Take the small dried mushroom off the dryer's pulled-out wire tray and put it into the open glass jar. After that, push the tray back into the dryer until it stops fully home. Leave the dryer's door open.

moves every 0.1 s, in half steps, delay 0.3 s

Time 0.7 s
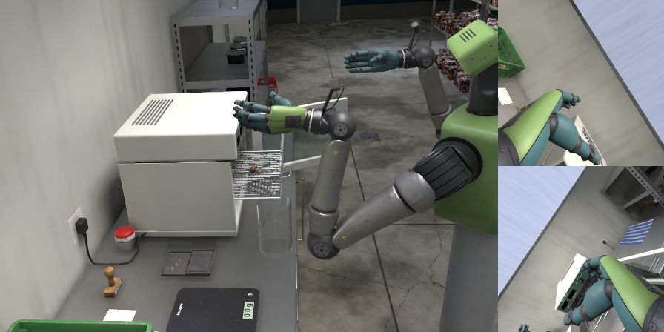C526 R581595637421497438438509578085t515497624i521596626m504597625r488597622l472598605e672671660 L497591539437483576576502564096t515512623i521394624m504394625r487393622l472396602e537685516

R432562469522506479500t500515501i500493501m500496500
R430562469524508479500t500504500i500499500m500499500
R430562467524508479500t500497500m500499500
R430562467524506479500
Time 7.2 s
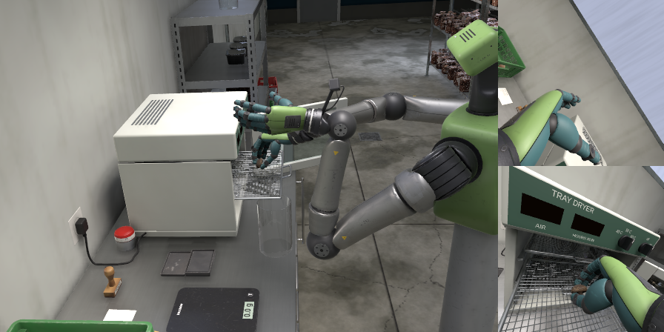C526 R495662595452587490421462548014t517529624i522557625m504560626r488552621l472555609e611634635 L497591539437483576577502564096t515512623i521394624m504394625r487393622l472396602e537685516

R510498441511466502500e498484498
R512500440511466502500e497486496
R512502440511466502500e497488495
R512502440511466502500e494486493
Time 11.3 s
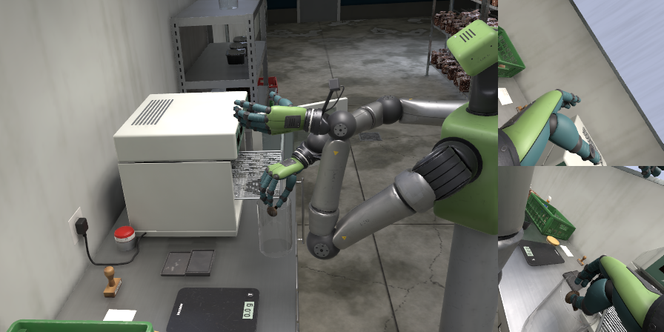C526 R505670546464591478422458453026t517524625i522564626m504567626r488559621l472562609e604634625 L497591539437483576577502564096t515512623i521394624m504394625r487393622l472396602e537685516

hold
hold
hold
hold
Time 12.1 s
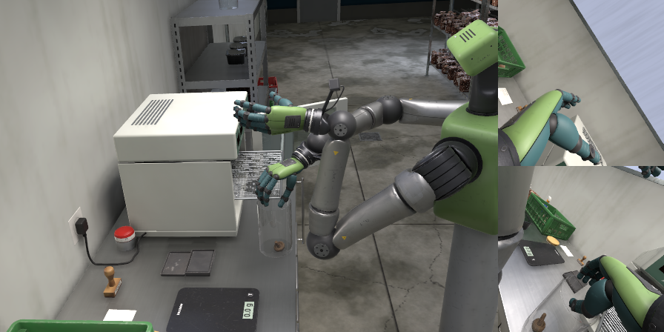C526 R505670546464591478422458453040t516519625i521574626m504574626r488575621l473577609e604634625 L497591539437483576577502564096t515512623i521394624m504394625r487393622l472396602e537685516

hold
R500482500500504500500
R502464502500508500500
R509450506498512502500
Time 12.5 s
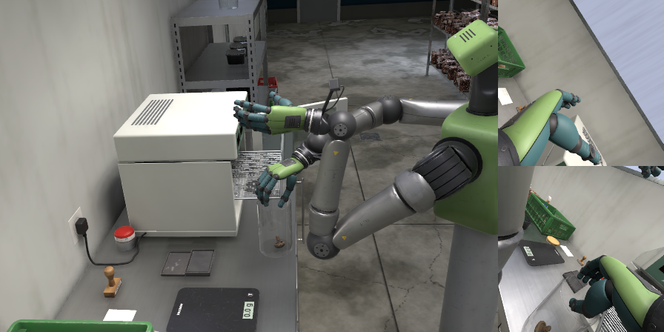C526 R505670546464591478422458453040t516519625i521574626m504574626r488575621l473577609e604634625 L497591539437483576577502564096t515512623i521394624m504394625r487393622l472396602e537685516

R522452518499518504500
R545480540501522504500
R567512560500522502500
R576528570498522502500e558540572
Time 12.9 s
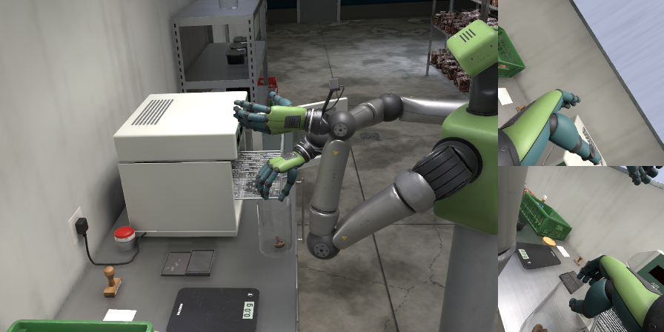C526 R506664547462590480420457458040t516519625i521574626m504574626r488575621l473577609e605632626 L497591539437483576577502564096t515512623i521394624m504394625r487393622l472396602e537685516

R578532570498522502500e561542567
R574534571498522502500e563544559
R569536576500524502500e566544554
R555540581500524502500e565540546
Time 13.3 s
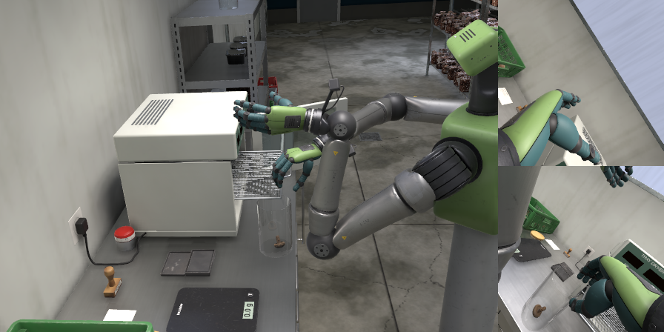C526 R518663558457589486415455472040t516519625i521574626m504574626r488575621l473577609e614637639 L497591539437483576577502564096t515512623i521394624m504394625r487393622l472396602e537686516

R542542583500522502500e563536540
R524540587500522500500e560532533
R512538589500522502500e554530526
R504534581500518502500e545524519
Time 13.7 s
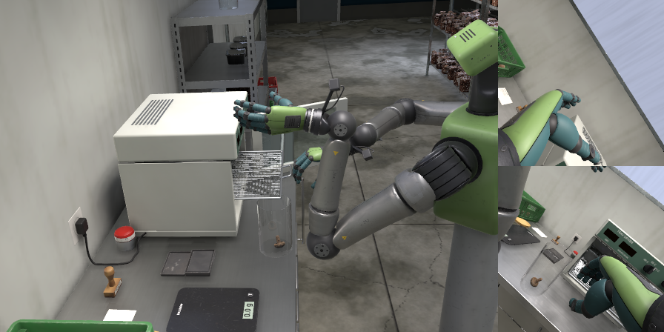C526 R533672577452588494413452489040t516519625i521574626m504574626r488575621l473577609e631648653 L497591539437483576577502564096t515512623i521394624m504394625r487393622l472396602e537686516

R500532569500516502500e536520515
R497524554500512502500
R497518537500508500500
R498508521500506500500
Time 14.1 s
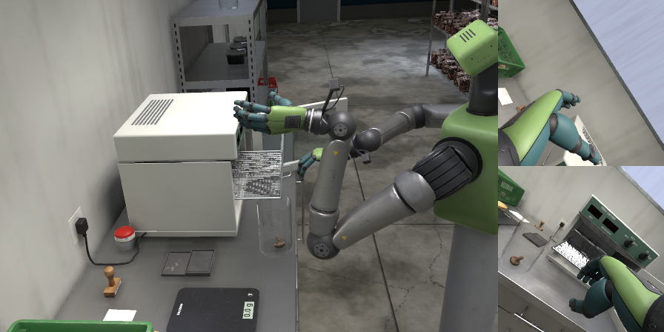C526 R536679596450587502413450502040t516519625i521574626m504574626r488575621l473577609e642654657 L497591539437483576577502564096t515512623i521394624m504394625r487393622l472396602e537685516

hold
hold
R500500500
R498500500
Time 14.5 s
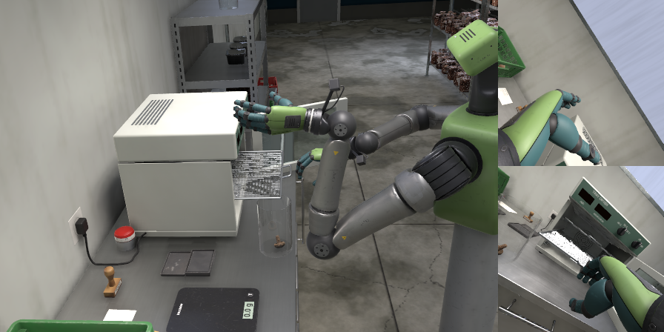C526 R535682603450587504414450507040t516519625i521574626m504574626r488575621l473577609e644655658 L497591539437483576577502564096t515512623i521394624m504394625r487393622l472396602e537685516

R488500500
R478498500
R468498503
R460500504
R444502505
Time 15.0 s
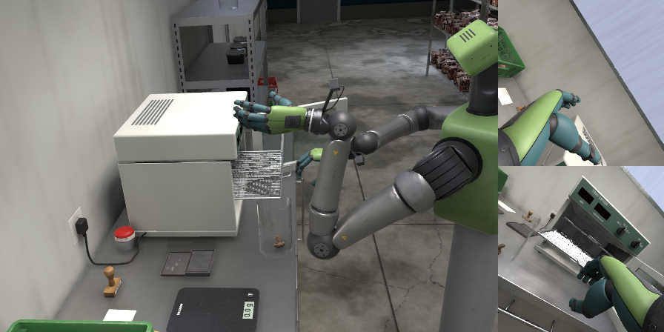C526 R534682603450587505414450507040t516519625i521574626m504574626r488575621l473577609e642655657 L497591539437483576576502564096t515512623i521394624m504394625r487393622l472396602e537685516

R428502507m500502500e454488477
R420502506e447484472
R420500506m500503500
R420500506
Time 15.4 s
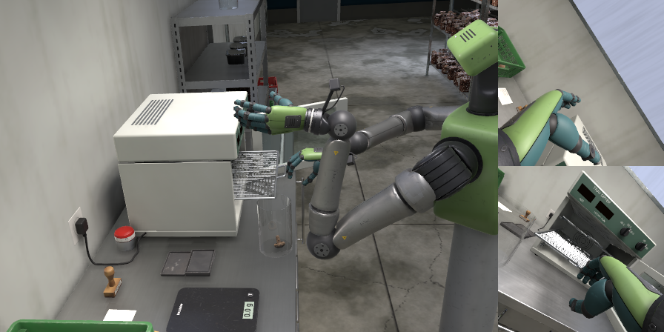C526 R525682604450587505414450507040t516519625i521574626m504573625r488575621l473577609e638655655 L497591539437483576576502564096t515512623i521394624m504394625r487393622l472396602e537685516

R420500506m500503500
R422500506m500504501
R422500508e448480456
R430500506
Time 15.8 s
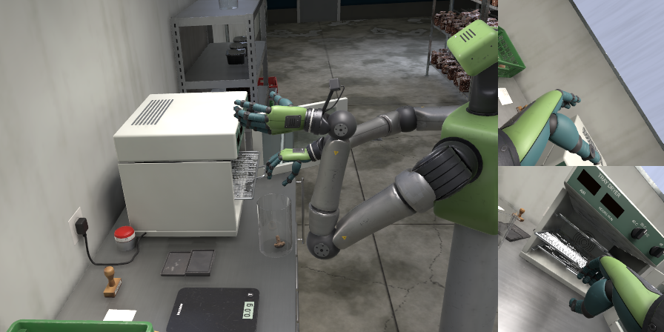C526 R508682605450587505414450507040t515519625i521574626m504573625r488575621l473577609e626652647 L497591539437483576576502564096t515512623i521394624m504394625r487393622l472396602e537685516

R438500507500500500500
R452502504m501504500
R464502503
R470504502
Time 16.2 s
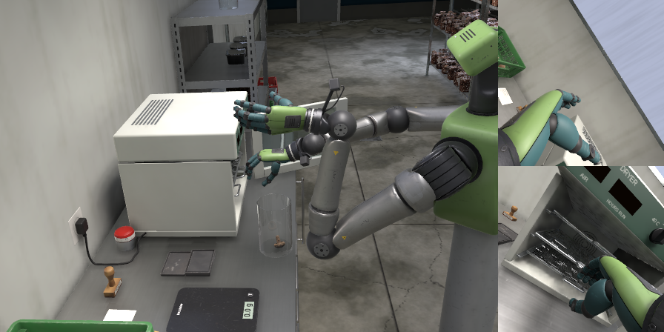C526 R490682607450587504414450507040t515519625i521575626m504574625r488575621l473577609e613647635 L497591539437483575576502564096t515512623i521394624m504394625r487393622l472396602e537685516

R472508502m500514504
R476512503m500519505r500504501
Ri500510501m500524507r500508502 L492504502
R482514502i500513501m499526507r499510502
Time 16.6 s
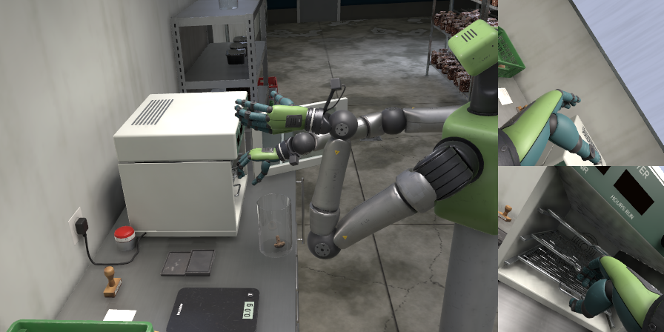C526 R484681607449586505415449508030t515519625i521568625m505560621r488570620l473577609e610647631 L498590539437483576577502564096t515512623i521394624m504394625r487393622l472396602e537685516

Ri501515501m499528506r499512502
R482514502499498494500i501517502m499531507r499513503
Ri501518502m499534507r499515503
Ri501520502m499537506r499516503
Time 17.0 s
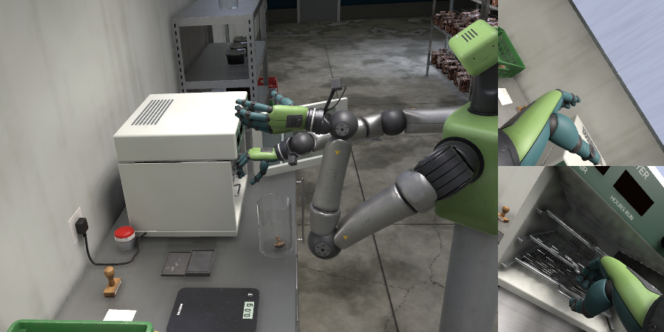C526 R484681607448585505415448508027t515519625i521565624m505558620r488568620l473577609e610647631 L498590539437483576576502564096t515512623i521394624m504394625r487393622l472396602e537686516

R488512500i501521501m499540505r499517502 L492504500
R504510499t500494499i501529500m499549502r500519502l500506500
R522506499t500488500i501535498m499553499r500526499l500511500
R546502497t500484500i501537495m500545498r500530496l501511499e531492541
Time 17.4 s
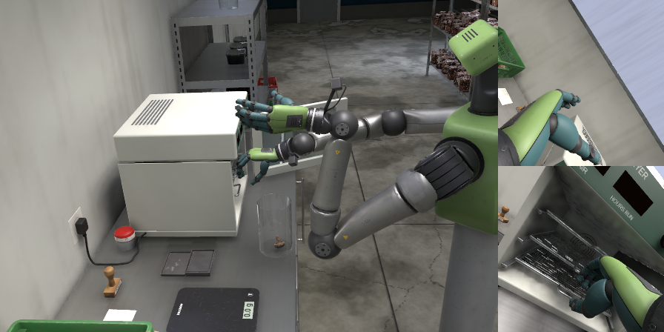C526 R484681607448585505415447508029t515519625i521567624m504560622r488569621l473577609e610648631 L498590539437483576576502564096t515512623i521394624m504394625r487393622l472396602e538686516

R566486495t500486500i501533492m500543492r500524495l500512497
R584472491m500528492r500502500
R592466491i499491503m500492501r500490502 L500500500
R582462493i499481507m500475507
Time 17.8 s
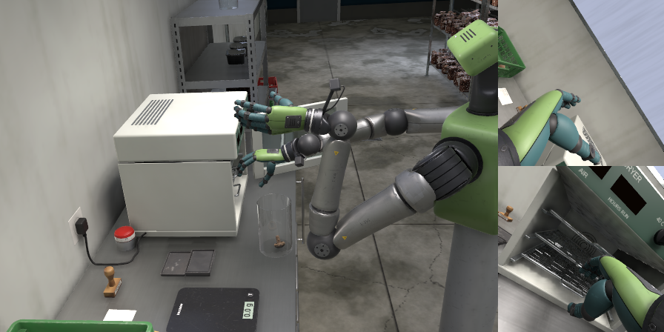C526 R491682606449586505415449508075t515508625i522598624m504598626r488597621l473588609e615649637 L497591539437483576576502564096t515512623i521394624m504394625r487393622l472396602e537686516

R571462496i499482506m500475506r500494501e541476541
R555468497i500490502m500486502
R538476496m500494500
L500500500
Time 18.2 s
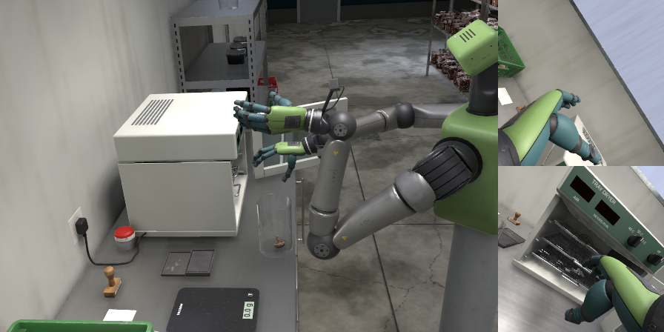C526 R510674605450586504414450508088t515500624i521601624m504604625r488596621l472596607e628646650 L497591539437483576577502564096t515512623i521394624m504394625r487393622l472396602e538686516

R504498501
hold
R502500500
hold
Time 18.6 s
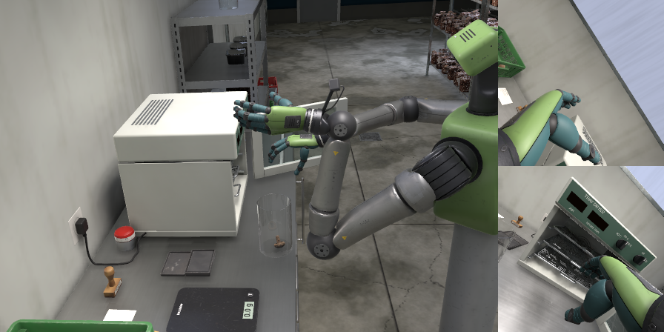C526 R516670604450587504414450508080t515499624i521594625m504595625r488595621l472596607e630644653 L497591539437483576577502564096t515512623i521394624m504394625r487393622l472396602e538686516

hold
hold
hold
hold
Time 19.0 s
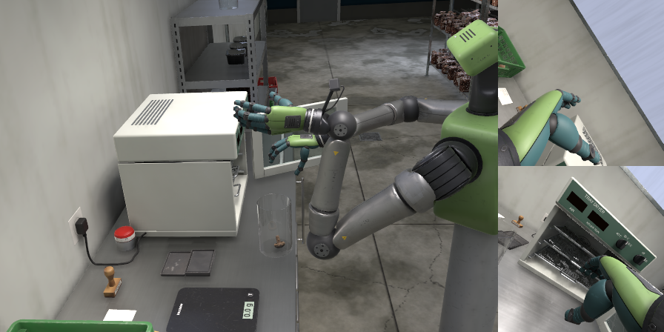C526 R517670604450587504414450508080t515499624i521594625m504595625r488595621l472596607e631644653 L497591539437483576577502564096t515512623i521394624m504394625r487393622l472396602e537686516

hold
hold
hold
hold
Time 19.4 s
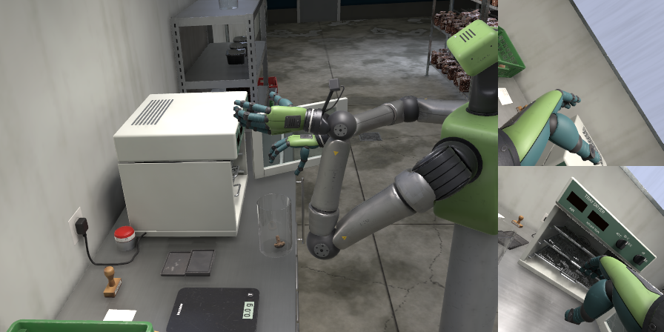C526 R517670604450587504414450508080t515499624i521594625m504595625r488595621l472596607e631644653 L497591539437483576577502564096t515512623i521394624m504394625r487393622l472396602e537686516

hold
hold
hold
hold
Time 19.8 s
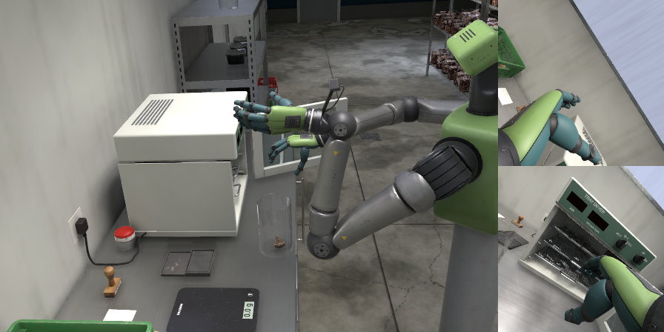C526 R517670604450587504414450508080t515499624i521594625m504595625r488595621l472596607e631644653 L497591539437483576577502564096t515512623i521394624m504394625r487393622l472396602e537686516

done
